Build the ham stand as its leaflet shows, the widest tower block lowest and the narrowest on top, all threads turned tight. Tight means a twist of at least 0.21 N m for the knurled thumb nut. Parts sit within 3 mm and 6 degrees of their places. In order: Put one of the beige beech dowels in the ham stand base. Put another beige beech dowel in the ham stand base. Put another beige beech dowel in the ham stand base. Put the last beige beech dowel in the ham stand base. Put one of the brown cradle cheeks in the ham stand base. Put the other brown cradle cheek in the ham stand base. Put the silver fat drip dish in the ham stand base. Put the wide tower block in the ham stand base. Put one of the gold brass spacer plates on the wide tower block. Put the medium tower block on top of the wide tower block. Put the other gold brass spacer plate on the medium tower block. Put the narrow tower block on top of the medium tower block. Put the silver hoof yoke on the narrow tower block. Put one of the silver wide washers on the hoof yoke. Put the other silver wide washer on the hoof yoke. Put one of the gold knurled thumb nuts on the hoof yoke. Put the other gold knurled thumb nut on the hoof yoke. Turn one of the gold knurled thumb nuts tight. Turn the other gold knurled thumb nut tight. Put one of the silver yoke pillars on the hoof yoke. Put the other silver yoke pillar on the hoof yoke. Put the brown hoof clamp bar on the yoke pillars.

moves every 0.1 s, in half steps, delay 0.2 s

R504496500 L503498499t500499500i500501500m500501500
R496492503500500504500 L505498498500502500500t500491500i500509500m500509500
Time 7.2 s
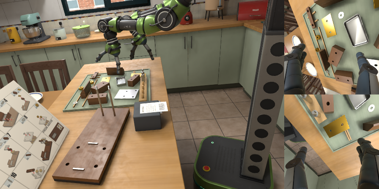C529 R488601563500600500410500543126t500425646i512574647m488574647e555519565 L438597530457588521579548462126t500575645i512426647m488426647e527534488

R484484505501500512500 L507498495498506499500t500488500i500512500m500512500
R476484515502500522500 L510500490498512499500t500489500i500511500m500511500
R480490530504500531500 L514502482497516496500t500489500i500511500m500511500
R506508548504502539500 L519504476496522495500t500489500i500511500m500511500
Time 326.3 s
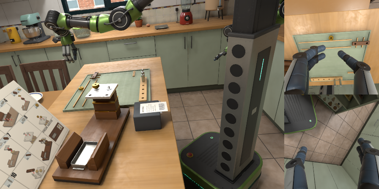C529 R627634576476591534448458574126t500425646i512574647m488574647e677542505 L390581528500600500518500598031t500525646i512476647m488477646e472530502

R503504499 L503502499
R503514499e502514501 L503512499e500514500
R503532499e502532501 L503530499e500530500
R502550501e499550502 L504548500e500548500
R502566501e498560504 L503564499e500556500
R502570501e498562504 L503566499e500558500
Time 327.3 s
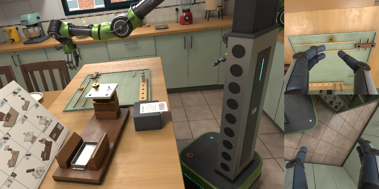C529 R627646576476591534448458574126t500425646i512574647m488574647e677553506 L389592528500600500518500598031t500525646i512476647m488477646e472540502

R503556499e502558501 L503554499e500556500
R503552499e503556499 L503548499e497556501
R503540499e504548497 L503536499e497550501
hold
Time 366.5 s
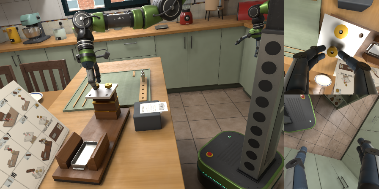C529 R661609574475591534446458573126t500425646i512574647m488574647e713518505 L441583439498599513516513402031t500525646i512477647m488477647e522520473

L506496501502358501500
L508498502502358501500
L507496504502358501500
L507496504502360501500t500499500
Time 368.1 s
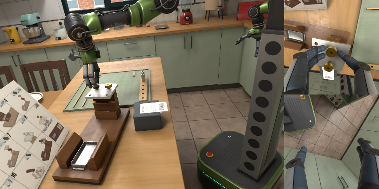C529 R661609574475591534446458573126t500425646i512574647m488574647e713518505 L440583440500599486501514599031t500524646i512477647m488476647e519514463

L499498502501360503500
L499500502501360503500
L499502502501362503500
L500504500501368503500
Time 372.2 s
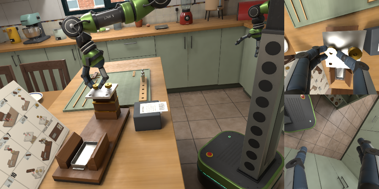C529 R661609574475591534446458573126t500425646i512574647m488574647e713518505 L441585439485599506594516468020t500519644i512481646m488484646e513508467

L499498502494644499500t500489497m500506498
L499498502494644499500i500510497
L501498503496642500500
L501498503497642501500
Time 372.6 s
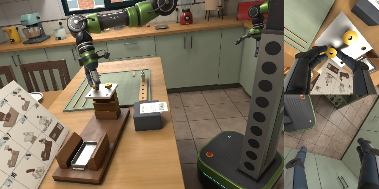C529 R661609574475591534446458573126t500425646i512574647m488574647e712518505 L440585439495599513539514409020t500520645i512481646m488484646e518516471

L501498503497642501500
L501498503498642504500t500490497i500508497m500504499
L501498503498632504500
L501498503498620504500t500491497i500507497m500503499
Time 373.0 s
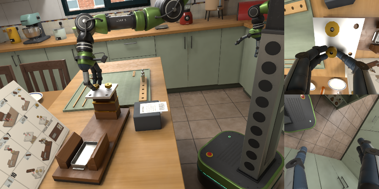C529 R660609574475591534446458573126t500425646i512574647m488574647e712518505 L440585439505599512468513406020t500520645i512481646m488484646e525523473

L501498503498594504500
L502498501498568504500
L502498501
L502498501499520502500
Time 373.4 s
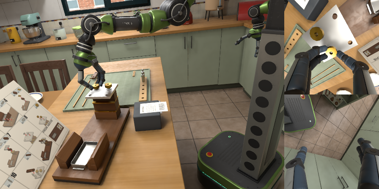C529 R661609574475591534446458573126t500425646i512574647m488574647e712518505 L440585439510599507420512441020t500520645i512481646m488484646e530527473

Lt500490497i500510497m500506498
Lt500489497
hold
Lt500490497
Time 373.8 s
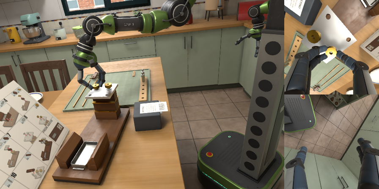C529 R661609574475591534446458573126t500425646i512574647m488574647e713518505 L440585439510599505413512451020t500519645i512481646m488483646e531528473

Lt500493498i500508498m500505499
Lt500498499i500503499m500502499
Lt500501500i500499500m500499500
Lt500502500i500498500m500498500
L503498499500498500500t500503500i500497500m500497500
L503496499500490500500
L503494499502476501500i500499500m500498500
L502492501502450501500
L503490499500424500500m500497500
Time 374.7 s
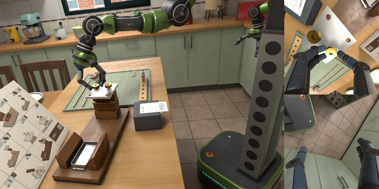C529 R661609574475591534446458573126t500425646i512574647m488574647e713518505 L440585439510599505414512451026t500522645i512478647m488480646e531528473

L503488499500398500500t500501500
L504490500500378500500i500499500
L504492500500366500500
L504494497498362499500
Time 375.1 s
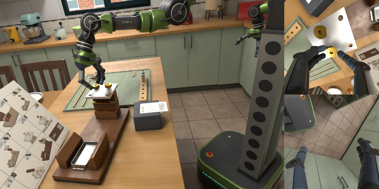C529 R661609574475591534446458573126t500425646i512574647m488574647e713518505 L440584439507599510440512421029t500523645i512477647m488478646e530527473

L504496497498360499500
L504496500498358499500
L506498501500358500500
L506496501500358500500
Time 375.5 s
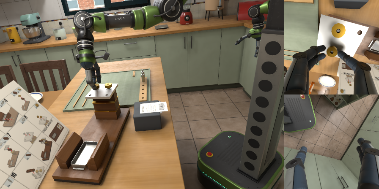C529 R661609574475591534446458573126t500425646i512574647m488574647e713518505 L440584439499599513507513401030t500524645i512476647m488477646e524522473

L506496501502358501500
L506496501502358501500
L505496503502360501500
L505496503501360503500
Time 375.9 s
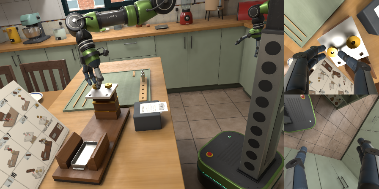C529 R661609574475591534446458573126t500425646i512574647m488574647e713518505 L441584439489599510572514432031t500525645i512476647m488477646e517514471

L505496503501360503500
L505496503502358501500
L504496505502358501500
L504498505501358498500
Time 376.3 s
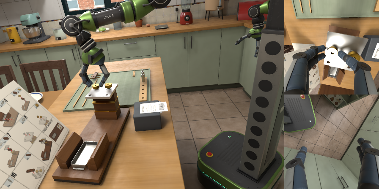C529 R661609574475591534446458573126t500425646i512574647m488574647e713518505 L440584440483599500599517498031t500525645i512476647m488477646e513508467

L503498504502358496500
L503498504504358497500
L501498503505358498500
L503498504505358498500
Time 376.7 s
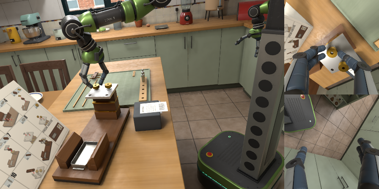C529 R661609574475591534446458573126t500425646i512574647m488574647e713518505 L440584440487599490580517558030t500524645i512476647m488477646e513507464

L501496503507358499500
L501496503506358501500
L500496500505358503500
L502498501504360502500
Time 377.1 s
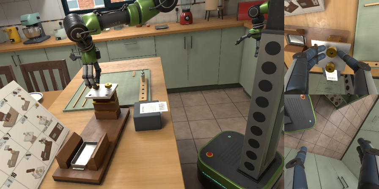C529 R661609574475591534446458573126t500425646i512574647m488574647e713518505 L440584440499599486510514598030t500524645i512476647m488477646e517512463

L500498500504360502500
L501498503502360501500
L500500500501358503500
L499502502501360503500
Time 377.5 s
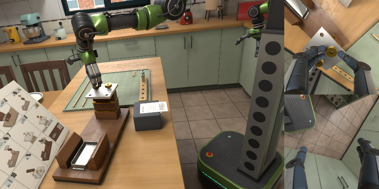C529 R661609574475591534446458573126t500425646i512574647m488574647e713518505 L440584440508599490441513580030t500524645i512476647m488477646e525520465

L500504500500368504500
L500506500500382504500
L500506500499408502500
L499504502499434502500
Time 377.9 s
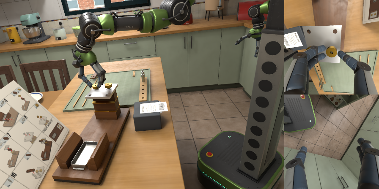C529 R661609574475591534446458573126t500425646i512574647m488574647e713518505 L440584439513599498403513521030t500524645i512476647m488477646e530526469

L499504502499462502500
hold
hold
hold
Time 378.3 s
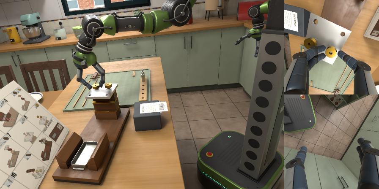C529 R661609574475591534446458573126t500425646i512574647m488574647e713518505 L440585439512599502402512486030t500524645i512476647m488477646e532528471

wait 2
Lt500496500i500505500m500504500
hold
L504498500500510500500t500496500i500505500m500504500
L504498500500522500500t500496500i500500499m500504500
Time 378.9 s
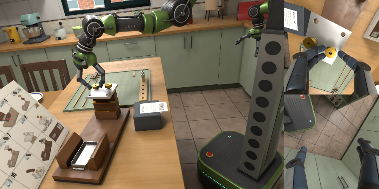C529 R661609574475591534446458573126t500425646i512574647m488574647e713518505 L440585440511599502402512485029t500524645i512477647m488478646e532528471

L504498502500548500500t500496499i500504499m500503499
L504498502501576498500t500487495i500511496m500509497
L503498504501602498500t500479490i500517494m500516494
L503498504500622500500t500478489i500517493m500517493
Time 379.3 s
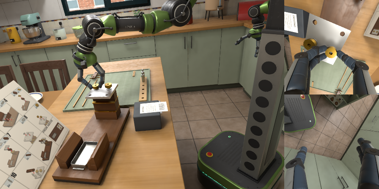C529 R661609574475591534446458573126t500425646i512574647m488574647e713518505 L440585440512599501401512490023t500520645i512480646m488481647e532528471

L504496505500634500500t500478490i500517494m500517494
L505496503502640501500
L505496503502642501500
L505496503502642501500
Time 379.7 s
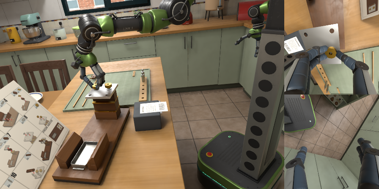C529 R660609574475591534446458573126t500425646i512574647m488574647e713518505 L440586440512599493413513548018t500518644i512482646m488482646e529525468

L505496503500642500500
L506496501500642500500
L504496500498642499500
L504496500498642499500
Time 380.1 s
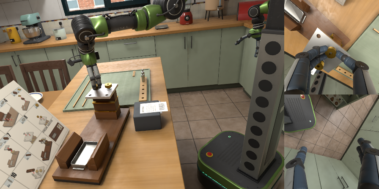C529 R661609575475591534446458573126t500425646i512574647m488574647e713518505 L440586440504599487468514594018t500518644i512482646m488482646e523519464

L504496500498642499500
L504496500498642499500
L505496498498642499500
L504496497498642499500
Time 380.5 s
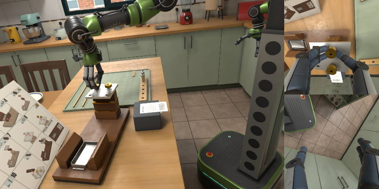C529 R661609575475591534446458573126t500425646i512574647m488574647e713518505 L441586440493599486540515590018t500518644i512482646m488483646e516510463

L504496497498642499500
L502496496498642499500
L501496498499644497500
L501496498497644496500
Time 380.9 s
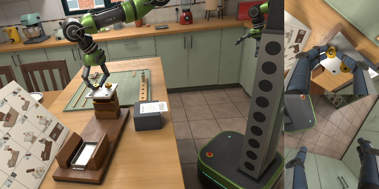C529 R661609574475591534446458573126t500425646i512574647m488574647e713518505 L441586439485599494590516540018t500518644i512482646m488483646e512506464

L498496499496644495500
L498496499496644495500
L498496499495644497500
L497496501495642497500t500480491i500517493m500517493
